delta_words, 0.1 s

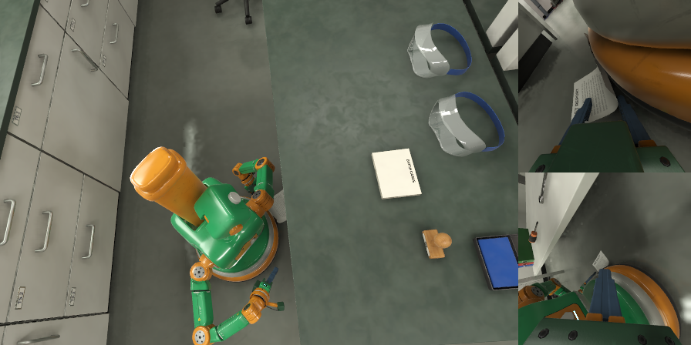R -110 1316 76, 31 70 65, -31 72 -62, 0. L -168 1578 448, 58 58 -58, -82 45 -37, 48. Camera 1610, -12 93 36, 99 13 0

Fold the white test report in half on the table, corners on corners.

R right 0 open 1 L right 3 near 4 tipaway 0 close 6
